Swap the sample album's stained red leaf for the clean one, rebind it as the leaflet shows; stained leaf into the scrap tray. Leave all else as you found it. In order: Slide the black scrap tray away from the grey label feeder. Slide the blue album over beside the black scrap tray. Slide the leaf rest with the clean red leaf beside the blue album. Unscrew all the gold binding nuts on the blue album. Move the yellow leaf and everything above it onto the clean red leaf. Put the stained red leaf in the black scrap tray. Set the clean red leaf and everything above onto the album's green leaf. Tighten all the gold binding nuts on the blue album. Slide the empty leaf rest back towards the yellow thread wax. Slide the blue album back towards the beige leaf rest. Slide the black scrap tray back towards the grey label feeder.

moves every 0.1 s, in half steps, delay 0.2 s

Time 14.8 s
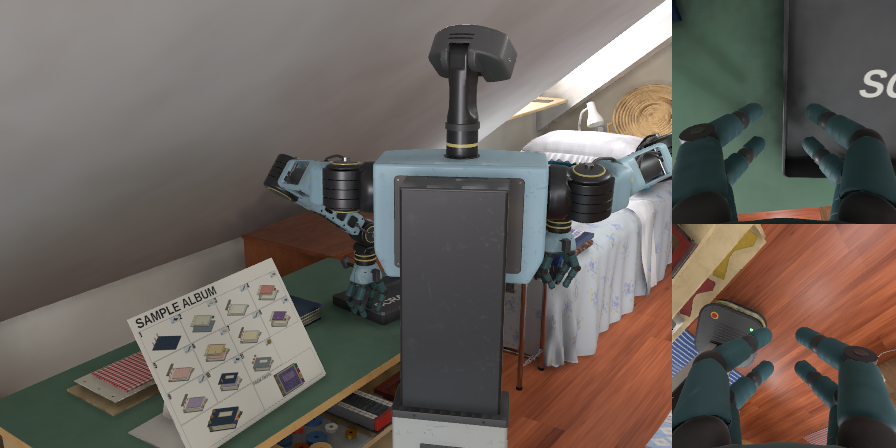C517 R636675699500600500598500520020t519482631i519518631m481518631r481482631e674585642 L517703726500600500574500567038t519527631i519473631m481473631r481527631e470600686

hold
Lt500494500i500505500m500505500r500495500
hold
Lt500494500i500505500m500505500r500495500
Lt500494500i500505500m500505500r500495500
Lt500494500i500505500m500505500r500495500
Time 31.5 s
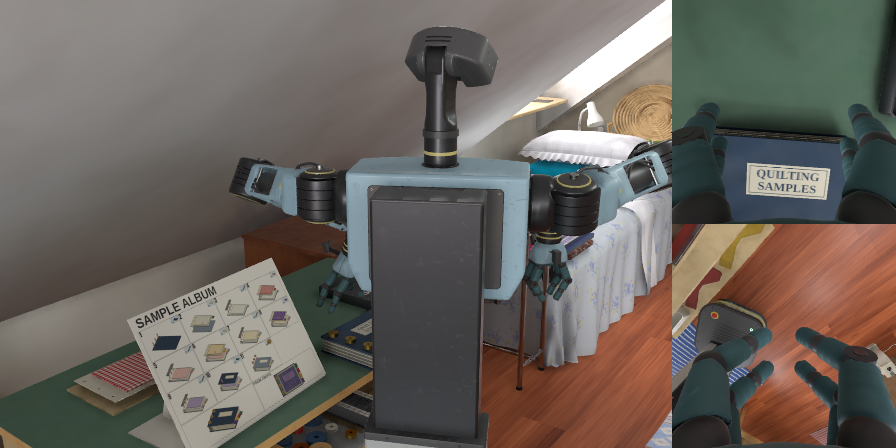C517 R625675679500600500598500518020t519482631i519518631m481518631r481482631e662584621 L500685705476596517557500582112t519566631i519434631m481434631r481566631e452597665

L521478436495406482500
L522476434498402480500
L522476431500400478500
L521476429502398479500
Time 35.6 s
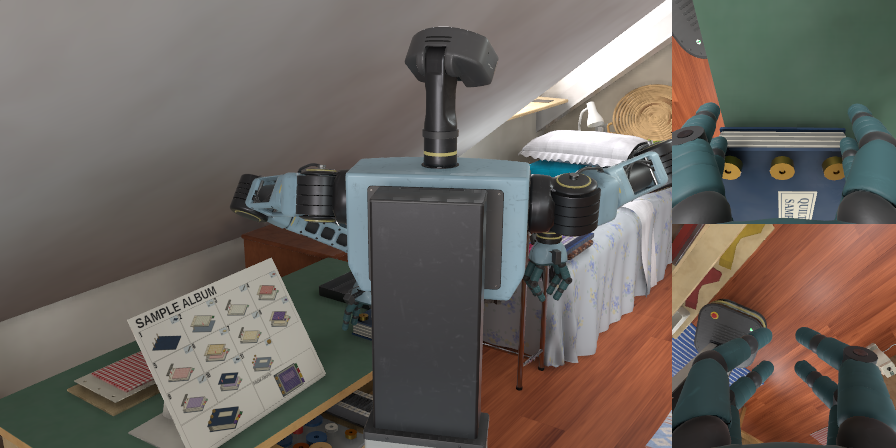C517 R625675679500600500598500518020t519482631i519518631m481518631r481482631e662585621 L519699686502600502423500564112t519566631i519434631m481434631r481566631e453606664

L567498578
L565498576
L565498576
L563498576
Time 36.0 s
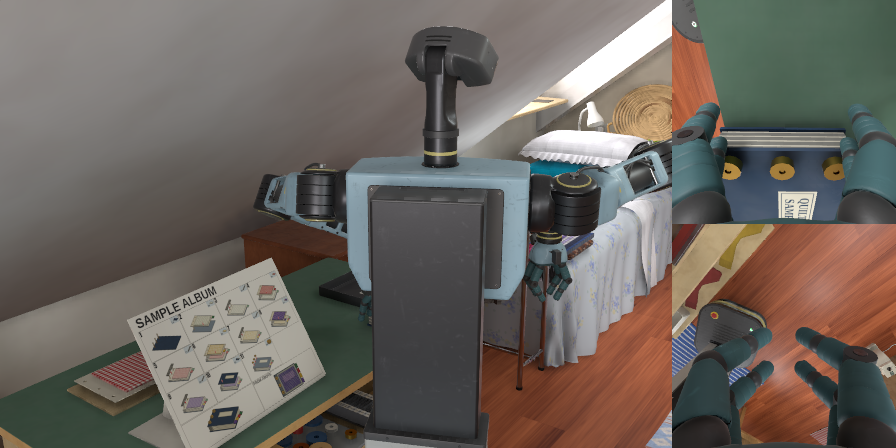C517 R625675679500600500598500518020t519482631i519518631m481518631r481482631e662584621 L530699700502600502423500563112t519566631i519434631m481434631r481566631e465608670

L556498566
L547498553
L526494531
L509490509
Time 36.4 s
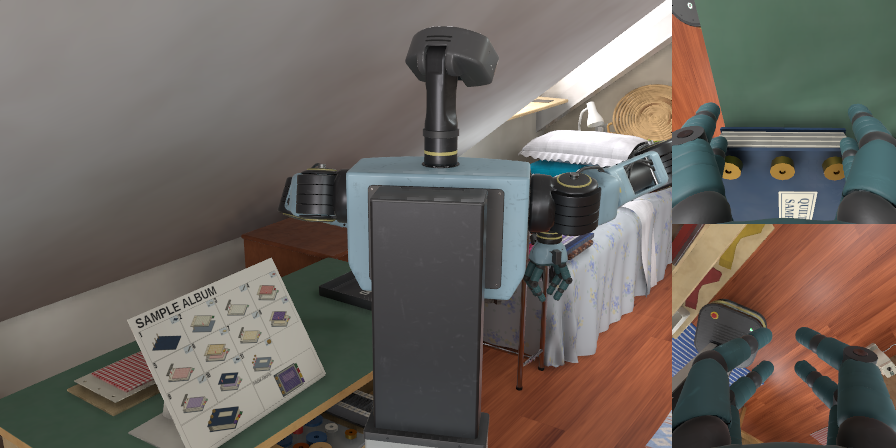C517 R625675679500600500598500518020t519482631i519518631m481518631r481482631e662584621 L539699711502600502422500563112t519566631i519434631m481434631r481566631e478611674

L495478493
L490466490
L490452490
L493444493e485468506
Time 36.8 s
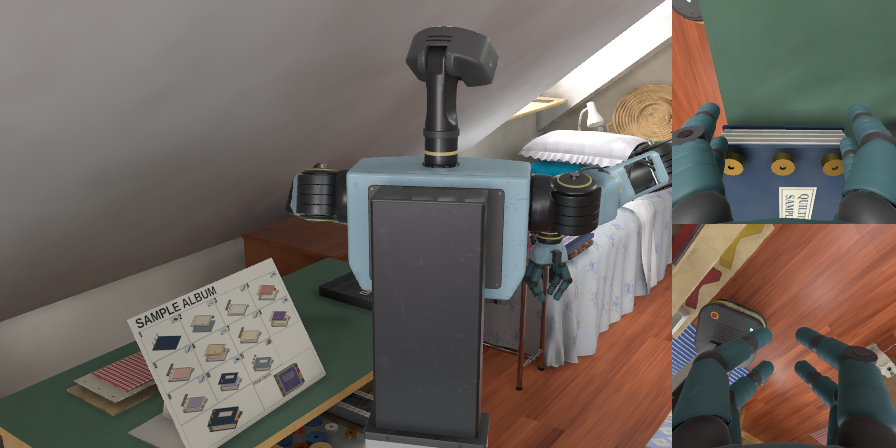C517 R625675679500600500598500518020t519482631i519518631m481518631r481482631e662584621 L542697714502600503422500563112t519566631i519434631m481434631r481566631e482611675

L497448495
L498460497
L499476498
hold
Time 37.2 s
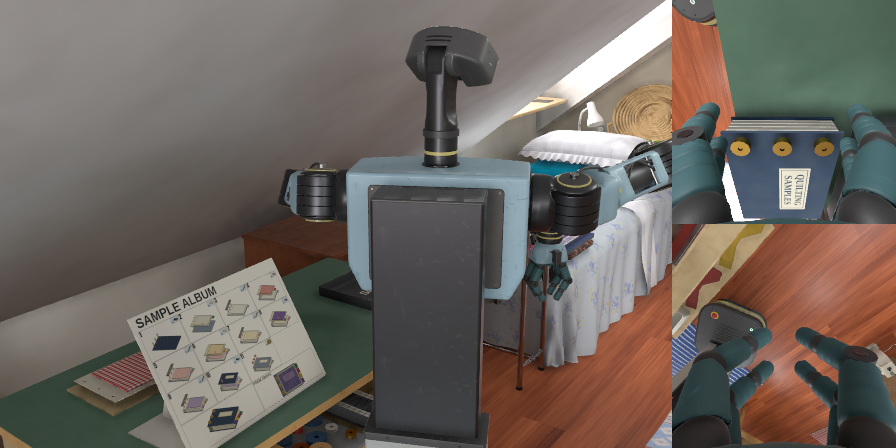C517 R625675679500600500598500518020t519482631i519518631m481518631r481482631e662584621 L541688713502600503422500563112t519566631i519434631m481434631r481566631e478606675

hold
hold
hold
L485498493
L466496490
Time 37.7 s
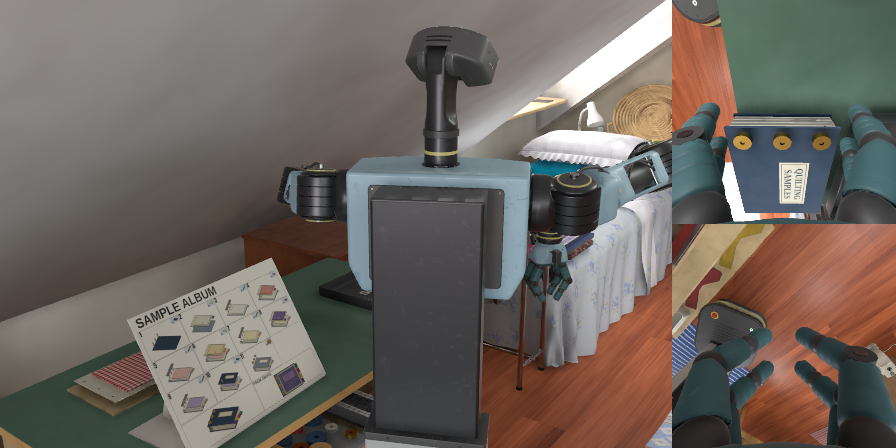C517 R625675679500600500598500518020t519482631i519518631m481518631r481482631e662584621 L541686713502600503422500563112t519566631i519434631m481434631r481566631e478604675

L431492482498500501500
L404490477
L382488470
L369488467
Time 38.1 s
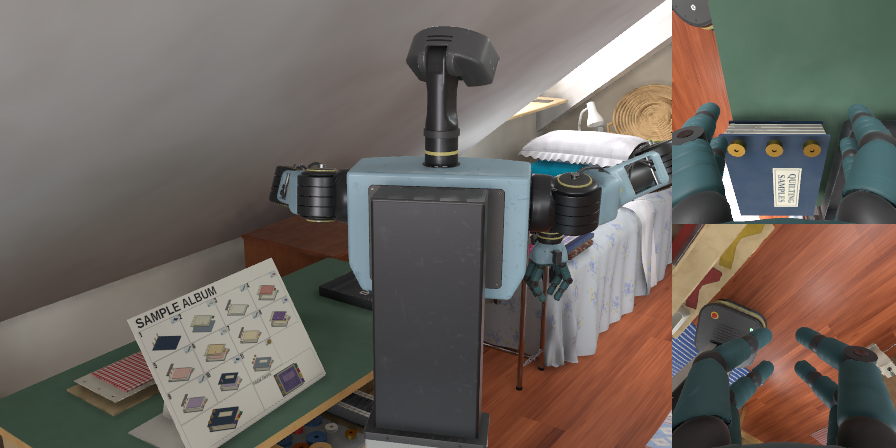C517 R625675679500600500598500518020t519482631i519518631m481518631r481482631e662584621 L534686712502600503422500563112t519566631i519434631m481434631r481566631e473603674

L364488466
L364488466
L364488466497500502500
L364488466
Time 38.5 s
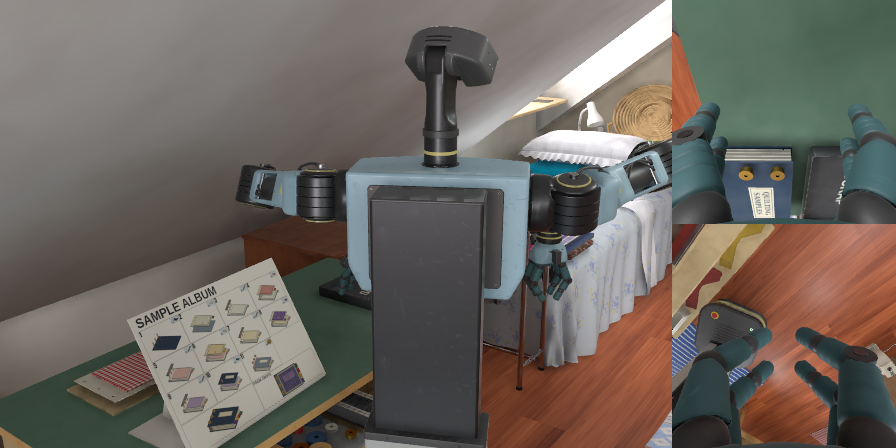C517 R625675679500600500598500518020t519482631i519518631m481518631r481482631e662584621 L513684707502600503422500563112t519566631i519434631m481434631r481566631e455601667

L364488466
L363488464
L363488464
L363488464
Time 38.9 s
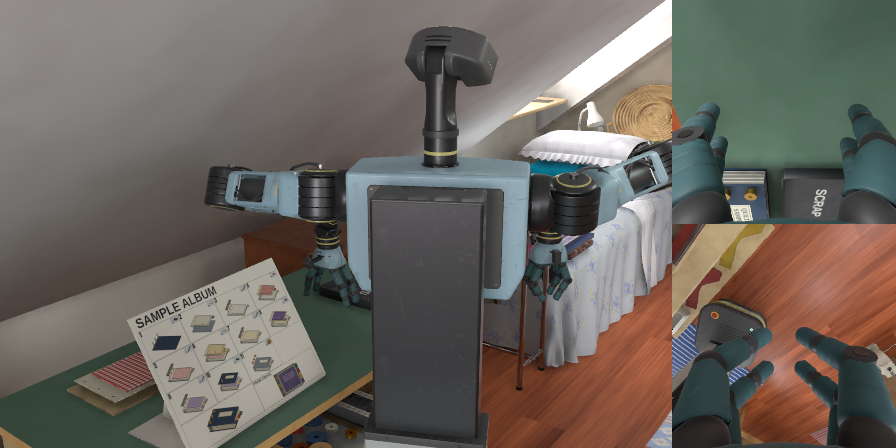C517 R625675679500600500598500518020t519482631i519518631m481518631r481482631e662584621 L490682702502600502423500563112t519566631i519434631m481434631r481566631e439598653

L364488466
L364488466498500504500
L365486467
L367486466e478490423
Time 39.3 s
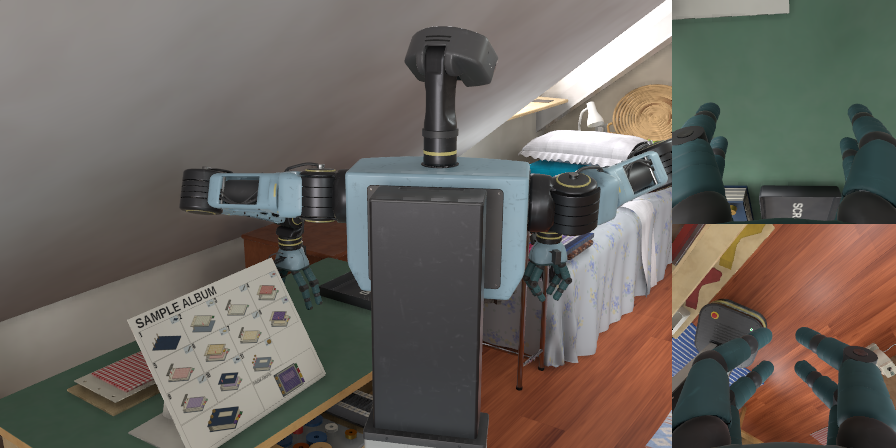C517 R625675679500600500598500518020t519482631i519518631m481518631r481482631e662584621 L467680696502600502423500563112t519566631i519434631m481434631r481566631e429595637

L364486466498500501500e483494427
L366488465498500501500e487496436
L366488465e493496444
L367488466e497496453
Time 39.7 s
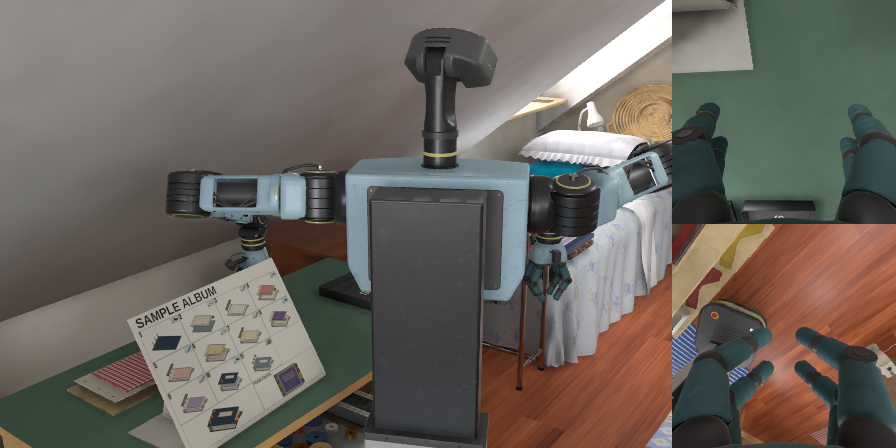C517 R625675679500600500598500518020t519482631i519518631m481518631r481482631e662585621 L444678691501600501423500563112t519566631i519434631m481434631r481566631e425593624

Re500500503 L369486467500500503500e496500463
L378488468
L403490473
L432494479
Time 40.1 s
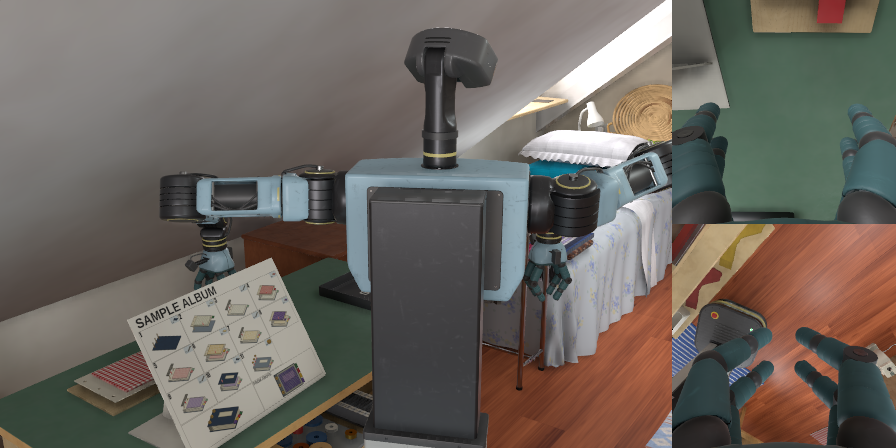C517 R625675679500600500598500519020t519482631i519518631m481518631r481482631e662585621 L425676686501600500423501564112t519566631i519434631m481434631r481566631e423593615

L462494487
hold
hold
hold
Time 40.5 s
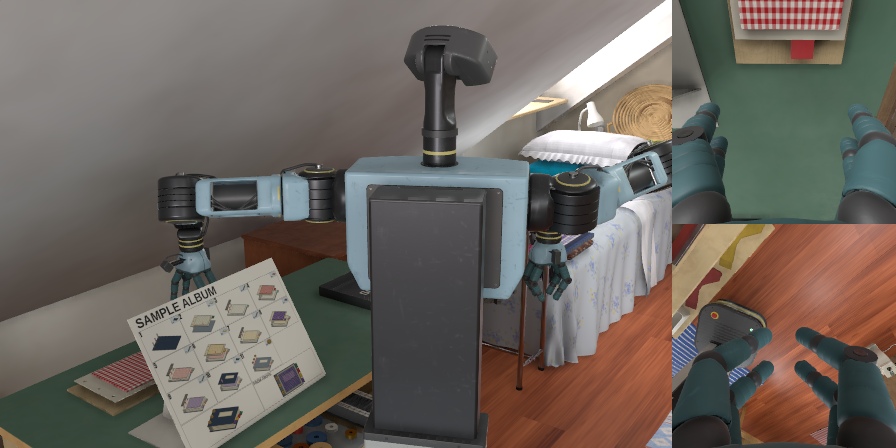C517 R625675679500600500598500518020t519482631i519518631m481518631r481482631e662585621 L411675683500600500423500564112t519566631i519434631m481434631r481566631e423592612

hold
B497501500
B489505500
B478510501
L495498493500500500500 B467516501
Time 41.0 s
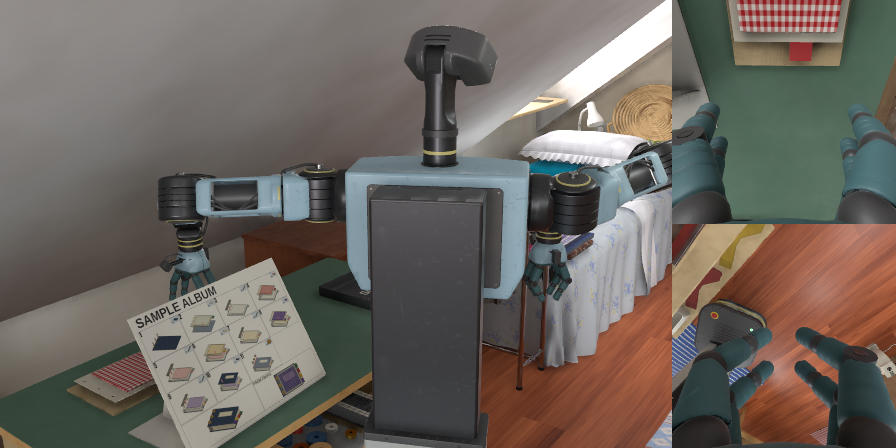C517 R625675679500600500598500518020t519482631i519518631m481518631r481482631e661585621 L410675682500600500423500564112t519566631i519434631m481434631r481566631e423592611

B457520501
B450523501
B445525502
B443527502
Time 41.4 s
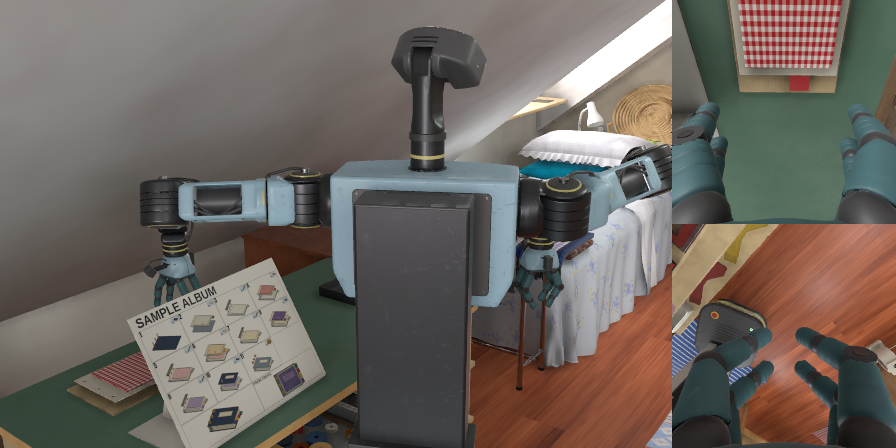C517 R615675667500600500598500519020t519482631i519518631m481518631r481482631e652585609 L401675671499600500423500563112t519566631i519434631m481434631r481566631e414592599

B444526501
B447525501
B451522501
B459519501
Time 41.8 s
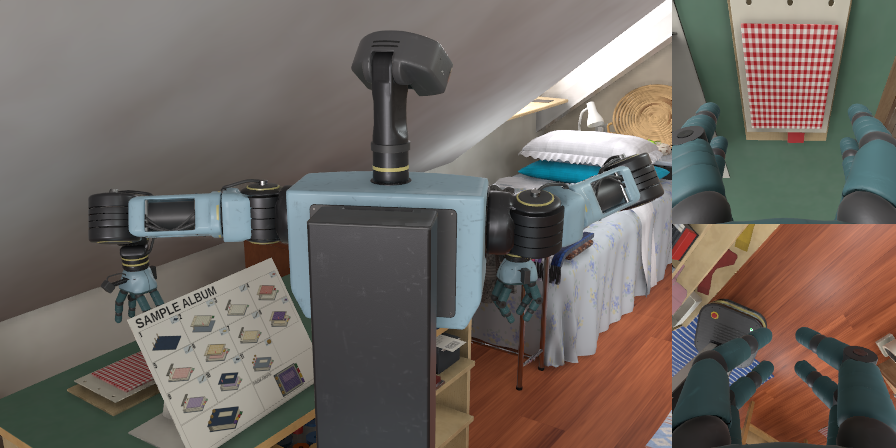C517 R597675647500600500598500519020t519482631i519518631m481518631r481482631e635585589 L383675649500600500422500563112t519566631i519434631m481434631r481566631e397592579

B469515501
L506498501 B480510501
B491504501
hold
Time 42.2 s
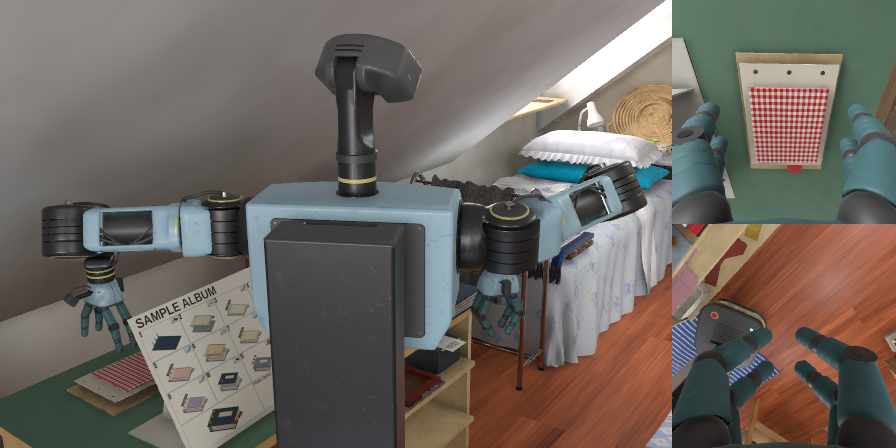C517 R584674631500600501598500520020t519482631i519518631m481518631r481482631e622585574 L370675632500600500422500563112t519566631i519434631m481434631r481566631e384592563

hold
hold
hold
hold
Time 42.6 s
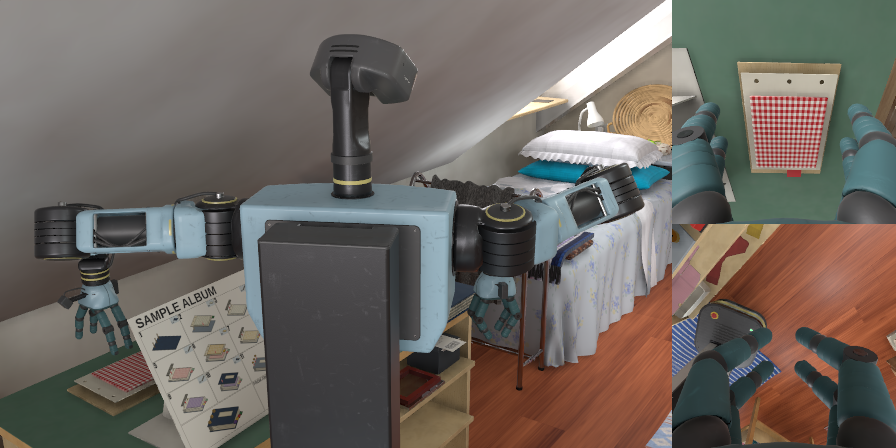C517 R584675630500600500598500520020t519482631i519518631m481518631r481482631e621585572 L369675631500600500422500563112t519566631i519434631m481434631r481566631e383592560

L492508488
L488518482498500501500
L476536468497500502500
L462550455495500503500
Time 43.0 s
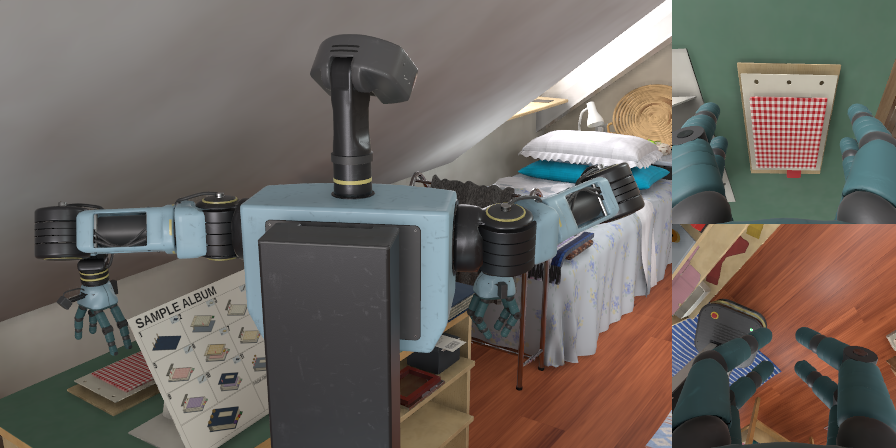C517 R583675629500600500598500520020t519482631i519518631m481518631r481482631e621585572 L368675630500600500422500563112t519566631i519434631m481434631r481566631e383592560

L453560445496500505500
L448564441495500506500
L451566442
L455564448496500505500
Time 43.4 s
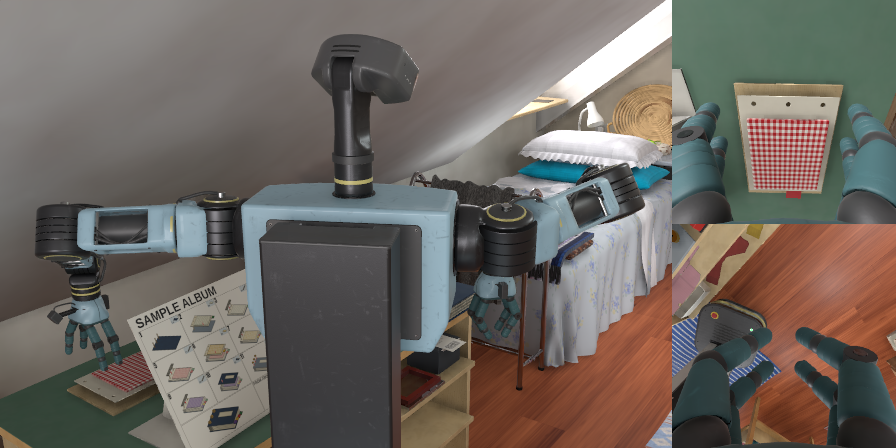C517 R583675630500600500598500520020t519482631i519518631m481518631r481482631e621585572 L363683624498600497422500563112t519566631i519434631m481434631r481566631e383592560

L467560462
L479556473498500504500
L490554485
L496550493
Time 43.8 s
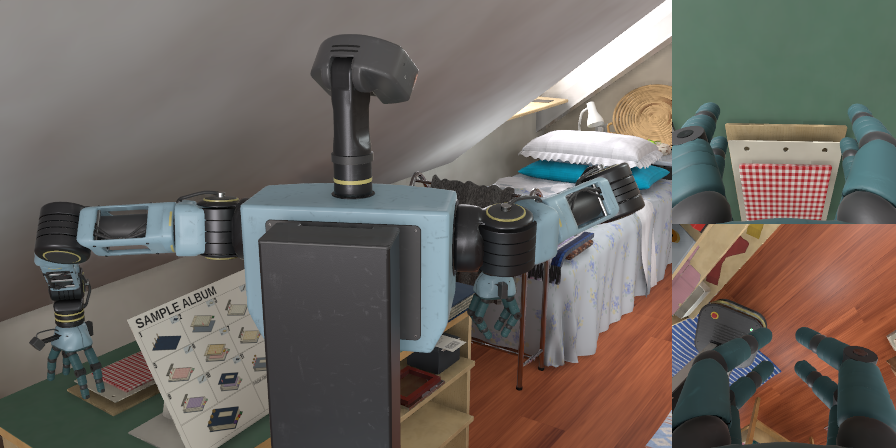C517 R583675630500600500598500520020t519482631i519518631m481518631r481482631e621585572 L355694616496600495422500563112t519566631i519434631m481434631r481566631e383593563

L499542498
L502532499
L507520503
L509508506
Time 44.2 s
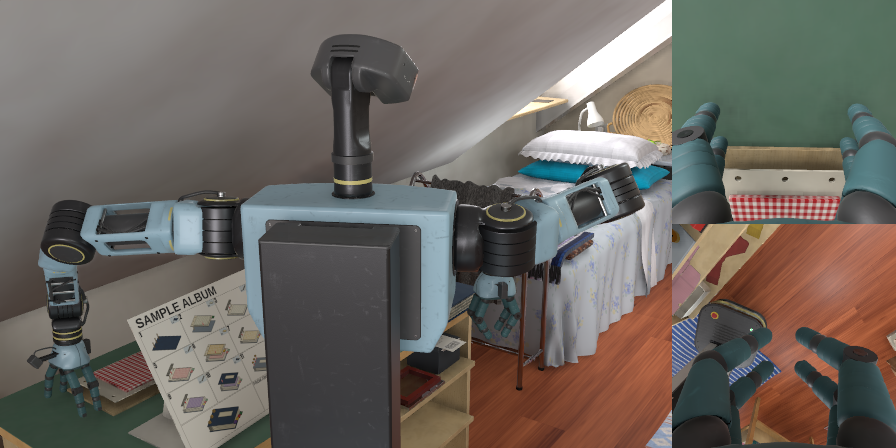C517 R583675630500600500598500520020t519482631i519518631m481518631r481482631e621585572 L354703615496600494422500563112t519566631i519434631m481434631r481566631e384595570

L511502509
L510498508
L508498504
L504498502
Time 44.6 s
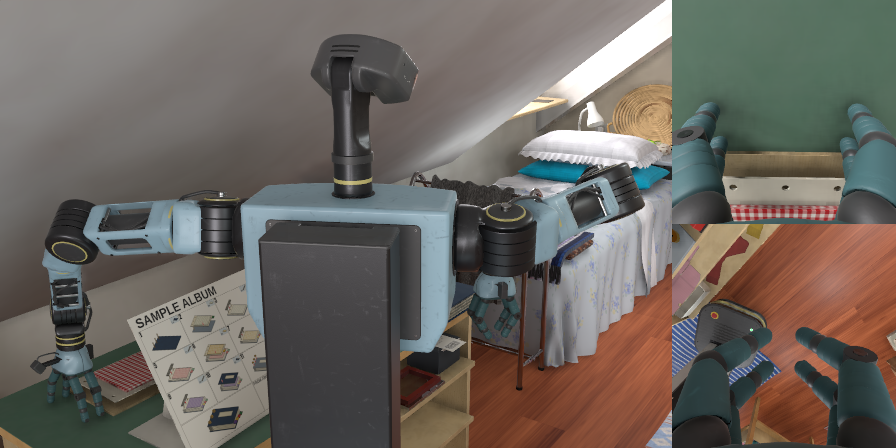C517 R583675630500600500598500520020t519482631i519518631m481518631r481482631e621585572 L355706616495600494422500563112t519566631i519434631m481434631r481566631e384596573

hold
hold
hold
hold
